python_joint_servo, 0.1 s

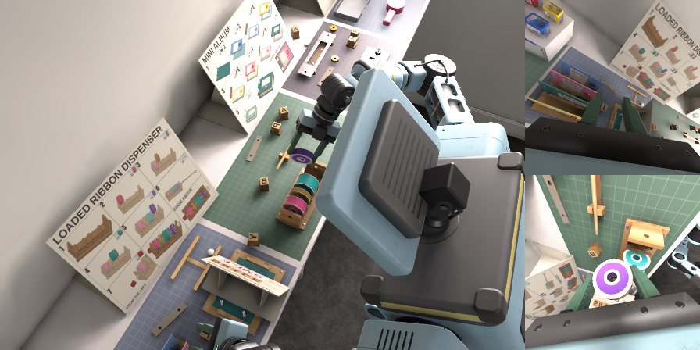R joints 91 72 -54 123 -84 69 119, 466 -254 130, 24 50 -83, -90 -21 -38, 62. L joints -10 96 57 136 -108 61 70, 489 331 231, 72 -15 -68, 9 -95 30, 36. Torso joints 344. Base. Camera 262 523 1235, 21 -51 -84, -93 -38 -1
right.servo_j([1.592, 1.260, -0.940, 2.152, -1.468, 1.198, 2.072])
right.gripper.move(0.062)
left.servo_j([-0.180, 1.670, 0.987, 2.371, -1.891, 1.067, 1.224])
left.gripper.move(0.036)
torso.move(0.344)
base.move(0.000, 0.000, 0.000)

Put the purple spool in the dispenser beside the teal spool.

right.servo_j([1.582, 1.288, -0.927, 2.135, -1.347, 1.226, 2.138])
right.gripper.move(0.052)
